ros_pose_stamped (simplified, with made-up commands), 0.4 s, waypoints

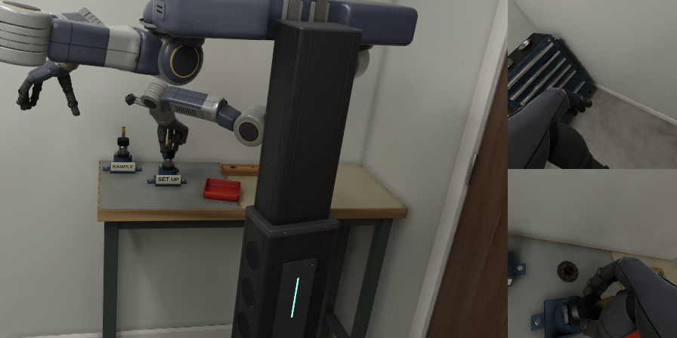R 562 39 102, 0 0 -100, 66 -75 0, 28, tips 10 22 124, 24 63 125, 7 67 125, -10 40 59, -21 40 54. L 361 400 314, 11 -9 -99, -65 -76 0, 96, tips 15 12 123, 21 -106 124, 4 -106 125, -13 -107 122, -28 -104 102. Base. Camera -956 568 704, 81 -45 -37, -44 -89 11
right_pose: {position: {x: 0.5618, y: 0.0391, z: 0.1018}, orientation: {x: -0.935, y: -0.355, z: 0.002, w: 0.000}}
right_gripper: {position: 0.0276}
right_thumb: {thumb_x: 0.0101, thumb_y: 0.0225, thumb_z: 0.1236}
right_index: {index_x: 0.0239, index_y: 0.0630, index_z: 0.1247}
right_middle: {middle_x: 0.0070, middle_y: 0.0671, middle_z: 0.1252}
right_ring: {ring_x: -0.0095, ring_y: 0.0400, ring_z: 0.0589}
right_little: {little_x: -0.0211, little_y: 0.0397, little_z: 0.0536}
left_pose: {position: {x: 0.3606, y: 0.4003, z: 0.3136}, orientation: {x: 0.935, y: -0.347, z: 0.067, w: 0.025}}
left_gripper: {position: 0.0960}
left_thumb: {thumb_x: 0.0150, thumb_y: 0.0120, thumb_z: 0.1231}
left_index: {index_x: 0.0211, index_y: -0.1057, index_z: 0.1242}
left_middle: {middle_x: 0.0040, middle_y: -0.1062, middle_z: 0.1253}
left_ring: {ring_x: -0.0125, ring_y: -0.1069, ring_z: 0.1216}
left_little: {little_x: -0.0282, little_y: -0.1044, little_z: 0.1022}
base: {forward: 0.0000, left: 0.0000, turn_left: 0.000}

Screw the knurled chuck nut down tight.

right_pose: {position: {x: 0.5610, y: 0.0389, z: 0.1020}, orientation: {x: -0.977, y: -0.213, z: 0.001, w: -0.001}}
right_gripper: {position: 0.0000}
right_thumb: {thumb_x: 0.0203, thumb_y: 0.0564, thumb_z: 0.1126}
right_index: {index_x: 0.0215, index_y: 0.0485, index_z: 0.1197}
right_middle: {middle_x: 0.0055, middle_y: 0.0490, middle_z: 0.1178}
right_ring: {ring_x: -0.0100, ring_y: 0.0413, ring_z: 0.0567}
right_little: {little_x: -0.0214, little_y: 0.0415, little_z: 0.0512}
left_pose: {position: {x: 0.3606, y: 0.4003, z: 0.3135}, orientation: {x: 0.935, y: -0.347, z: 0.067, w: 0.024}}
base: {forward: 0.0002, left: 0.0000, turn_left: 0.000}
